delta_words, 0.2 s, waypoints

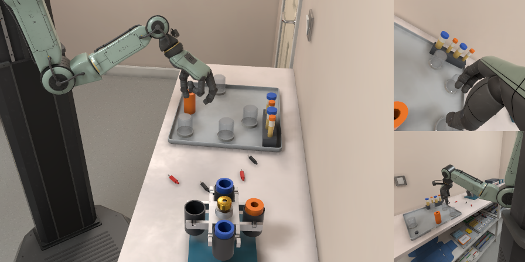R 2 745 1236, 1 100 -1, 92 -1 -39, 55, tips 19 19 149, 30 93 150, 8 93 149, -13 49 79. Base. Camera 883, 0 58 81, 100 0 0

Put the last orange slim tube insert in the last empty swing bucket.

R left 14 down 5 away 52 tipaway 1 ccw 5 open 1t500500500i501501500m500500500r500500500 B500500500
